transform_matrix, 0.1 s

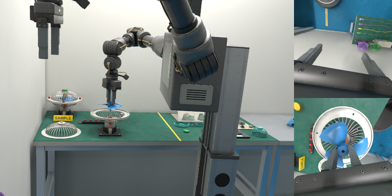R 365 -400 975, 0 0 -100, -63 77 0, 30. L 498 392 1292, 0 0 -100, 0 100 0, 110. Base. Camera 300 1204 1368, -8 -97 -22, -100 6 7
right matrix: -0.775 -0.632 0.000 0.365 -0.632 0.775 0.003 -0.400 -0.002 0.002 -1.000 0.975; gripper: 0.030
left matrix: -1.000 0.000 -0.001 0.498 0.000 1.000 0.000 0.392 0.001 0.000 -1.000 1.292; gripper: 0.110
base: 0.000 0.000 0.000

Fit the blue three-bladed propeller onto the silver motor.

right matrix: -0.770 -0.638 0.000 0.365 -0.638 0.770 0.003 -0.401 -0.002 0.002 -1.000 0.961; gripper: 0.000
left matrix: -1.000 0.000 -0.001 0.497 0.000 1.000 0.000 0.392 0.001 0.000 -1.000 1.292
